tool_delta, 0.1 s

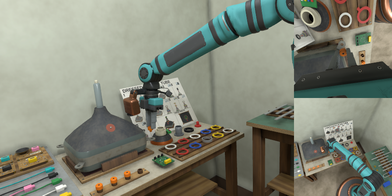R -14 307 913, -10 99 -7, 58 0 -82, 22. Camera 433, -2 20 98, 99 10 0

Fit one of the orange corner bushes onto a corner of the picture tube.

R501500503500500500492
